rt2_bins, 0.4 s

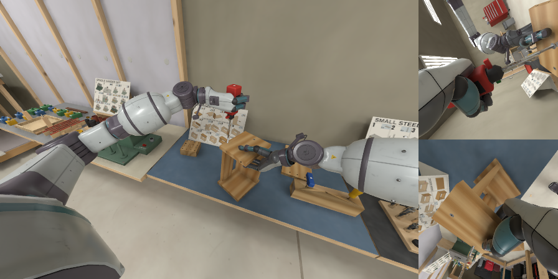R 668 178 1037, 2 100 1, 1 1 -100, 11, tips 20 39 153, 29 71 155, 5 71 154. L 741 217 1245, 86 -51 -4, 50 86 -12, 0, tips 13 -57 141, 27 -38 131, 8 -44 97. Base. Head 33 36. Camera 193 47 1450, 68 44 -59, 54 -84 0

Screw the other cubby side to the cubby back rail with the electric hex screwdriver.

0 128 128 128 128 128 128 254 128 128 128 128 128 128 128 128 128 128 128 123 128 128 128 255 128 128 128 128 128 128 128 128 128 128 128 128 128 128
